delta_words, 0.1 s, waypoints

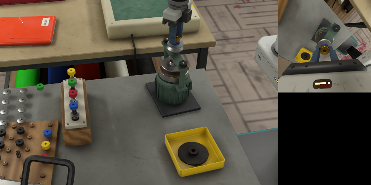R 122 754 1200, 0 100 0, 55 0 83, 31. Base. Camera 1020, 0 64 77, 100 0 0

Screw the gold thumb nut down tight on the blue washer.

R right 0 cw 55 close 31 B500500500
